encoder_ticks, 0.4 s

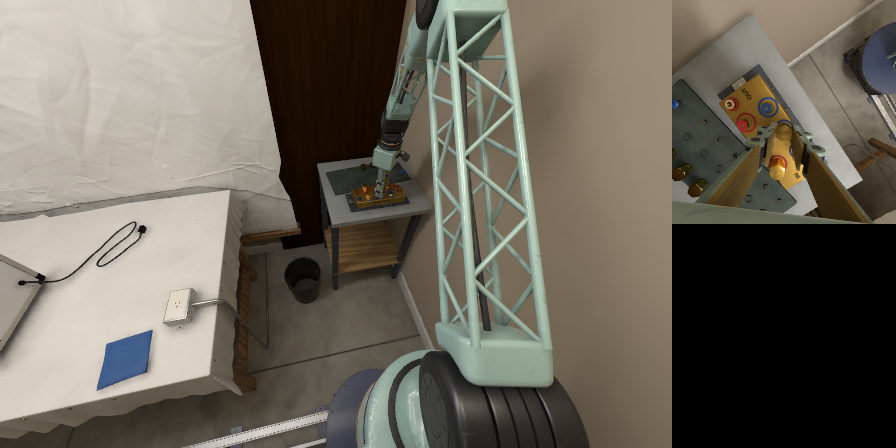R joints 13 54 94 0 31 -60, 846 -187 87, 0 0 -100, -73 68 0, 28. Torso joints 254. Camera 55 194 859, 63 -13 -77, -20 -98 0
2195,2667,3122,2048,2402,1366,28,254

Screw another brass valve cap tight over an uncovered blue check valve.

2195,2666,3123,2047,2401,1793,19,254
